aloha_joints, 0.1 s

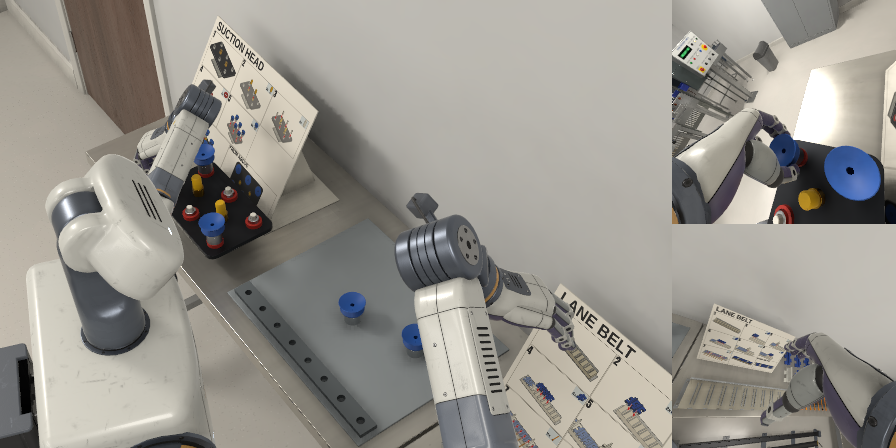R joints 100 34 -58 110 -106 112 -113, 501 -117 518, 0 0 -100, 100 0 0, 96, tips 15 -12 123, 21 106 124, 4 106 125, -13 107 122, -28 104 102. L joints 0 43 55 69 -14 -104 84, 165 799 107, 0 1 -100, 87 -49 0, 42, tips 15 -18 125, 24 -75 126, 6 -76 126, -10 -40 66, -21 -39 59. Torso joints 842. Base. Camera 122 -775 1445, 18 69 -70, 96 -28 -3
[-0.008, 0.746, 0.961, 1.209, -0.247, -1.816, 1.475, 0.44, 0.015, -0.018, 0.125, 0.024, -0.075, 0.126, 0.006, -0.076, 0.126, -0.010, -0.040, 0.066, -0.021, -0.039, 0.059, 1.751, 0.586, -1.010, 1.915, -1.858, 1.956, -1.980, 1.00, 0.015, -0.012, 0.123, 0.021, 0.106, 0.124, 0.004, 0.106, 0.125, -0.013, 0.107, 0.122, -0.028, 0.104, 0.102, 0.842, 0.000, 0.000, 0.000]

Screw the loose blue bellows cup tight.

[-0.215, 0.672, 1.031, 1.421, -0.054, -1.608, 1.112, 0.27, 0.015, -0.033, 0.122, 0.023, -0.068, 0.125, 0.006, -0.069, 0.124, -0.010, -0.040, 0.063, -0.021, -0.039, 0.057, 1.752, 0.585, -1.010, 1.914, -1.858, 1.956, -1.980, 1.00, 0.015, -0.012, 0.123, 0.021, 0.106, 0.124, 0.004, 0.106, 0.125, -0.013, 0.107, 0.122, -0.028, 0.104, 0.102, 0.841, 0.000, 0.000, 0.000]
